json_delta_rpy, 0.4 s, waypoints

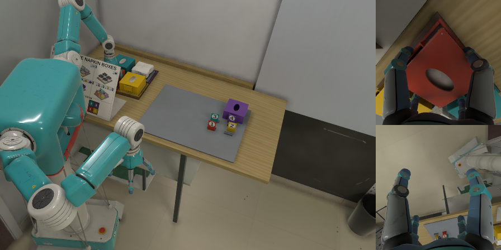R 417 -260 1136, 0 0 -100, -15 99 0, 126, tips 0 -73 124, 73 0 123, 0 73 123, -72 0 123. L 133 628 885, 1 0 -100, -97 26 -1, 113, tips 0 65 124, 66 0 124, 0 -62 124, -69 0 124. Base. Camera 557 -898 2023, 3 71 -70, 99 4 9

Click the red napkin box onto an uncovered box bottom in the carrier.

{"right": {"position": {"x": -0.2, "y": -0.2, "z": 0.1}, "thumb": {"thumb_x": 0.0, "thumb_y": 0.1, "thumb_z": 0.0}, "index": {"index_x": -0.5, "index_y": 0.0, "index_z": 0.1}, "middle": {"middle_x": 0.0, "middle_y": -0.5, "middle_z": 0.1}, "ring": {"ring_x": 0.3, "ring_y": 0.0, "ring_z": 0.1}}, "left": {"position": {"x": -2.4, "y": -3.2, "z": -8.0}, "rotation": {"roll": -0.2, "pitch": 0.5, "yaw": 0.0}, "grip": 0.78, "thumb": {"thumb_x": 1.0, "thumb_y": -18.9, "thumb_z": 2.0}, "index": {"index_x": -31.0, "index_y": -3.0, "index_z": 2.0}, "middle": {"middle_x": 5.0, "middle_y": 29.0, "middle_z": 0.0}, "ring": {"ring_x": 25.0, "ring_y": -3.0, "ring_z": 4.8}}, "base": {"forward": -0.2, "left": 0.0, "turn_left": 0.0}}
